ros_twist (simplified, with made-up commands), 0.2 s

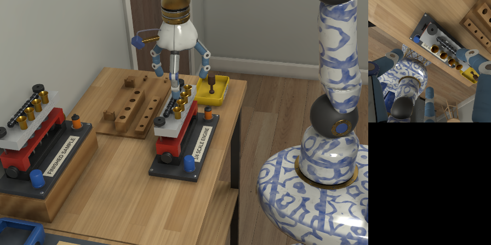R 412 92 247, 1 0 -100, 13 -99 1, 99, tips 0 -58 147, 50 29 147, -49 28 147. Base. Camera 105 1057 872, 24 -77 -60, -96 -26 -5

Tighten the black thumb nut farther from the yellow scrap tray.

twist: {linear: {x: -0.149, y: -0.086, z: 0.100}, angular: {x: 0.01, y: 0.03, z: 1.60}}
gripper: {position: 0.132}
thumb: {thumb_x: 0.000, thumb_y: -0.059, thumb_z: 0.000}
index: {index_x: 0.052, index_y: 0.025, index_z: 0.001}
middle: {middle_x: -0.047, middle_y: 0.029, middle_z: 0.001}
cmd_vel: {linear: {x: 0.000, y: 0.000}, angular: {z: 0.00}}
